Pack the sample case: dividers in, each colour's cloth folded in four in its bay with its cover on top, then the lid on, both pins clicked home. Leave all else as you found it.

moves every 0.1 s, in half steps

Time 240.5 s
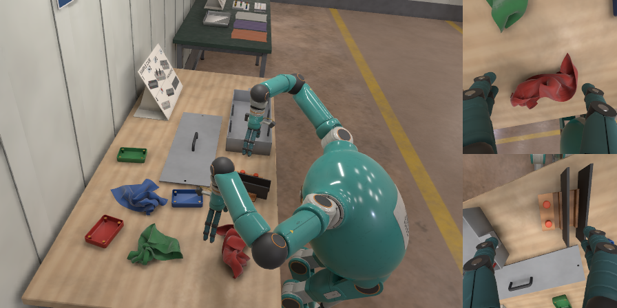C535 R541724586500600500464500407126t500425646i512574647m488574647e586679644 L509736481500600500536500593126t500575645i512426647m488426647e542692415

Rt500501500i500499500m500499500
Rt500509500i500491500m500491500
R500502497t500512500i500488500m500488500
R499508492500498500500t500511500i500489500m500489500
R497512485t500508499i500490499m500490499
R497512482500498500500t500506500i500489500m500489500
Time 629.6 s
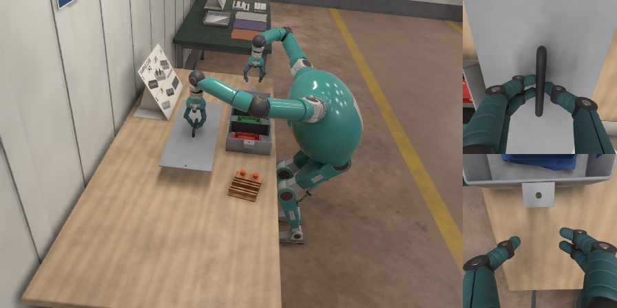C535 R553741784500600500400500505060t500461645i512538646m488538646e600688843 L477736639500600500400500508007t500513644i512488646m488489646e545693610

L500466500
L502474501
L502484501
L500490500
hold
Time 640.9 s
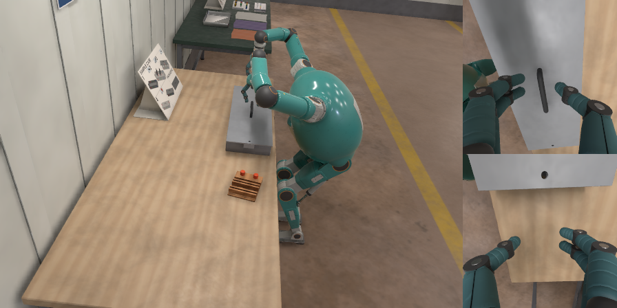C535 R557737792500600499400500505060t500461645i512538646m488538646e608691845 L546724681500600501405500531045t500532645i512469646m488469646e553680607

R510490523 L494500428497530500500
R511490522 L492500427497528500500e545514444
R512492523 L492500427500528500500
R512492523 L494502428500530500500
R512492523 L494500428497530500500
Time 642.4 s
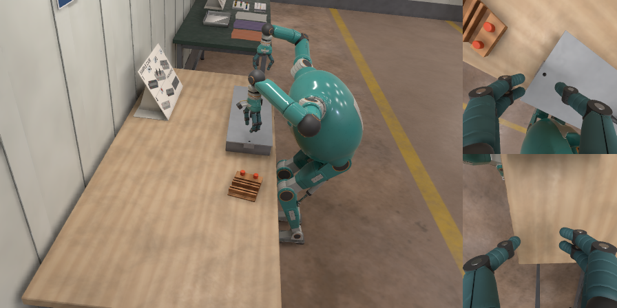C535 R567732811500600500400500505060t500461645i512538646m488538646e628698847 L540724621500600500460500592045t500532645i512469646m488469646e596692576

R514496521 L492514424500528500500
R514496521501500498500 L491524423500528500500e538510492
R515496523 L489532424499526502500
R515496523 L490536427499524502500
R514496524e525498495 L491540428498522499500
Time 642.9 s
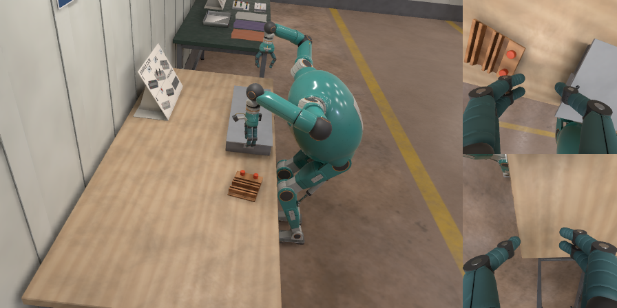C535 R571731817500600500400500505060t500461645i512538646m488538646e634700847 L538731600500600501484499599045t500532645i512469646m488469646e606693575

R512496523e523494493 L490540427500522500500
R514496521e523496493 L490542427499522502500
R515494520e522500495 L490540430499522502500
R510496516e517498495 L493528448499516502500
R504498511e511494496 L494516469499510502500
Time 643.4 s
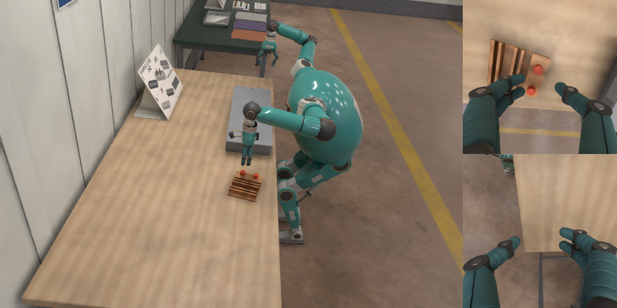C535 R575729823500600500400500505060t500461645i512538646m488538646e640700845 L535742582500600501503499600045t500532645i512469646m488469646e610694574

L497508487
L500502497
hold
hold
L499504502t500497500i500504500m500504500
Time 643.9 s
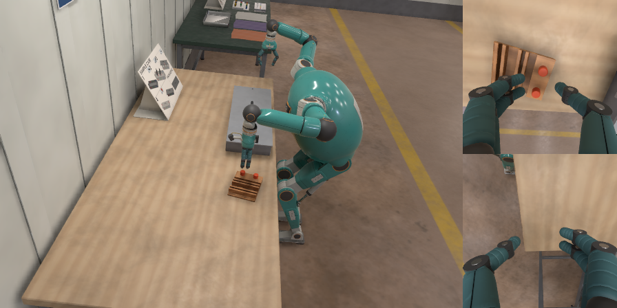C535 R575729824500600500400500505060t500461645i512538646m488538646e641699845 L535743580500600500505500600045t500532645i512470646m488469646e610694574

L497512503i500503500m500503500
L497524507t500489498i500509498m500509498
L497532510t500498500i500502500m500502500
L497538510t500491498i500507498m500507498
L498538506t500503501i500497501m500498501
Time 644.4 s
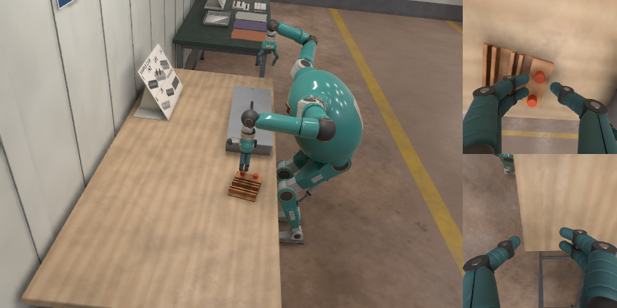C535 R575729823500600500400500505060t500461645i512538646m488538646e641699845 L534751582500600500505500600029t500523644i512477645m488477645e610694574

L497538503i500497501
L500536500m500496501
L500526500
L500516500
L500508500
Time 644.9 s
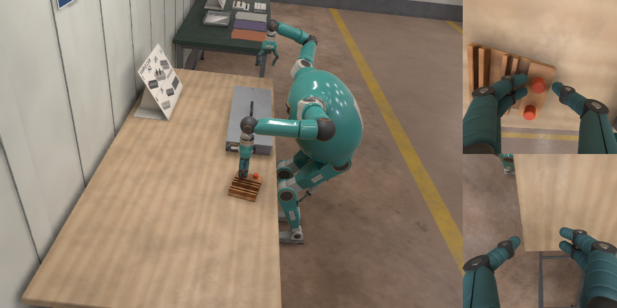C535 R575729823500600500400500505060t500461645i512538646m488538646e641699845 L534758582500600500505500600037t500527645i512473647m488473646e609693574

hold
hold
Lt500496500i500505500m500504500
hold
Lt500496500i500505500m500504500
Lt500496500i500505500m500504500
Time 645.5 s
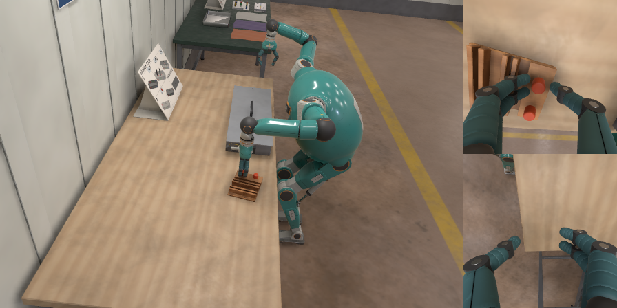C535 R575729823500600500400500505060t500461645i512538646m488538646e641699845 L534758582500600500505500600029t500523645i512478647m488477646e609693574

Lt500496500i500505500m500504500
Lt500496500i500505500m500504500
Lt500496500i500505500m500504500
Lt500496500i500505500m500504500
Lt500496500i500505500m500504500
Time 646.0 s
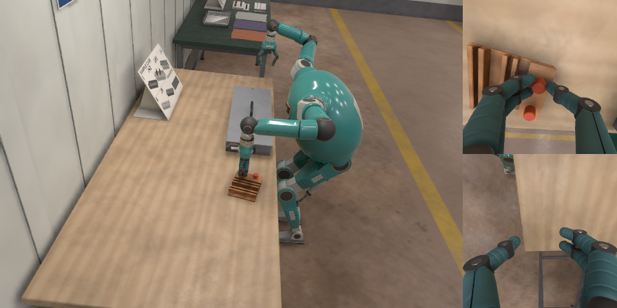C535 R575729823500600500400500505060t500461645i512538646m488538646e641699845 L534758582500600500505500600016t500517645i512485647m488483646e609693574

Lt500496500i500505500m500504500
Lt500501500i500500499m500504500
Lt500499500i500502499m500501500
Lt500489495i500509496m500507497
Lt500478490i500517493m500514494
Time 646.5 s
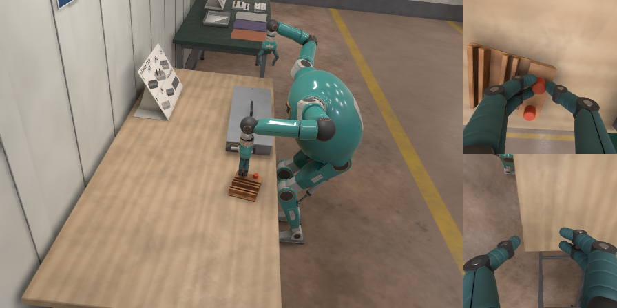C535 R575729823500600500400500505060t500461645i512538646m488538646e641699845 L534758582500600500505500600012t500516645i512487646m488485646e609693574

Lm500514494
Lm500514494
hold
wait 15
L500496500
L500490500
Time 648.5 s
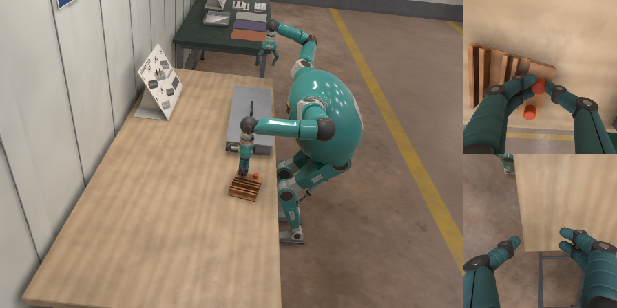C535 R575729823500600500400500505060t500461645i512538646m488538646e641699845 L534758582500600500505500600011t500514644i512488646m488486646e609693574

L500480500
L500472500
L500468500
L500468500e498506499
L500468500
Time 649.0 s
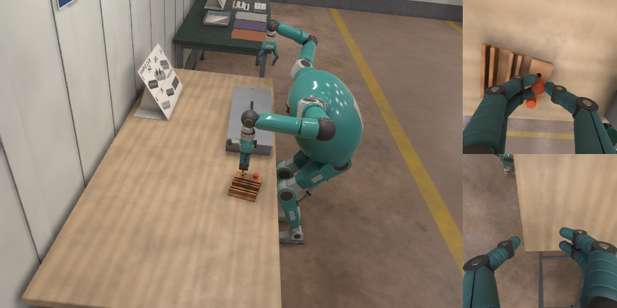C535 R575730824500600500400500505060t500461645i512538646m488538646e641699845 L534750582499600500505500600010t500514644i512488646m488486646e610694574

L500470500
L500478500i500515494m500515493
L500488500
L500494500
hold
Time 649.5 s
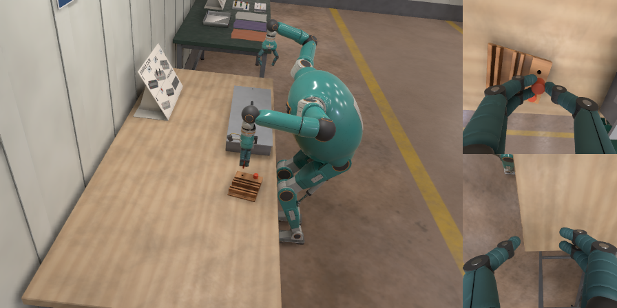C535 R575729823500600500400500505060t500461645i512538646m488538646e641699845 L534745582500600500505500600010t500514644i512488646m488486646e609694574

hold
hold
L501490506
L500474513
L500448526
L503428538
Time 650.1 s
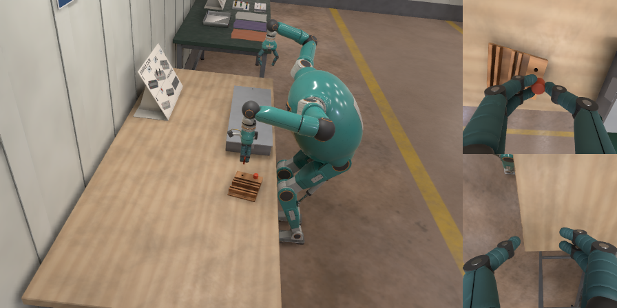C535 R575729823500600500400500505060t500461645i512538646m488538646e641699845 L534739585499600500505500600010t500514644i512488646m488486646e608693574

L503422547
L504430555t500479490i500517493m500517493
L506450569t500477488i500519492m500519491
L507472583t500474486i500521491m500521490
L509486590t500477487i500519491m500519491
